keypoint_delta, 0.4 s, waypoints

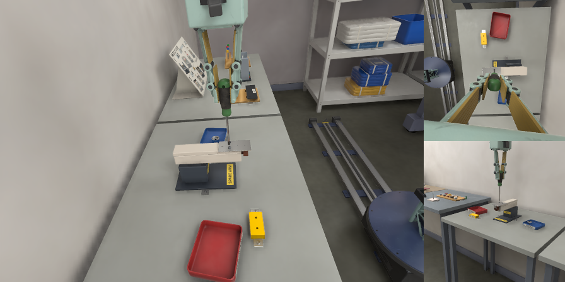R 6 254 565, 0 100 0, -98 0 22, 30. Camera 570, -7 58 81, 99 11 0

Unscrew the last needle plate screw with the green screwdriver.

R501500500478500478523501520
